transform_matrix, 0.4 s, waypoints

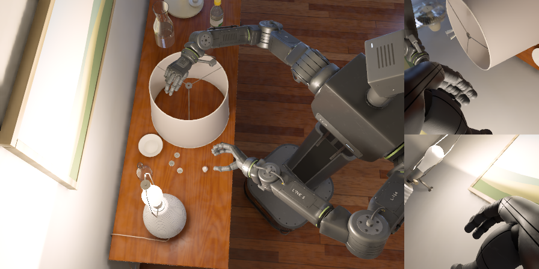R 423 -498 410, 67 18 -72, 69 19 70, 41, tips 13 13 105, 20 66 105, 5 67 105, -9 34 55, -18 33 50. L 478 -203 408, 74 -54 -39, 64 75 18, 41, tips 13 -13 104, 17 -67 105, 3 -67 105, -10 -67 102, -23 -69 92. Camera 743 23 1554, -24 -27 -93, -76 65 1
right matrix: -0.264 0.690 0.674 0.423 0.965 0.189 0.184 -0.498 0.000 0.699 -0.715 0.410; gripper: 0.041; thumb: 0.013 0.013 0.105; index: 0.020 0.066 0.105; middle: 0.005 0.067 0.105; ring: -0.009 0.034 0.055; little: -0.018 0.033 0.050
left matrix: -0.191 0.640 0.744 0.478 0.385 0.746 -0.543 -0.203 -0.903 0.183 -0.389 0.408; gripper: 0.041; thumb: 0.013 -0.013 0.104; index: 0.017 -0.067 0.105; middle: 0.003 -0.067 0.105; ring: -0.010 -0.067 0.102; little: -0.023 -0.069 0.092

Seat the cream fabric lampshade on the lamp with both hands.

right matrix: -0.272 0.689 0.672 0.346 0.962 0.194 0.191 -0.574 0.001 0.698 -0.716 0.406; gripper: 0.032; thumb: 0.013 0.016 0.105; index: 0.020 0.062 0.105; middle: 0.006 0.062 0.105
left matrix: -0.496 0.564 0.660 0.434 0.261 0.822 -0.506 -0.258 -0.828 -0.079 -0.555 0.395; gripper: 0.042; thumb: 0.013 -0.012 0.104; little: -0.023 -0.068 0.092
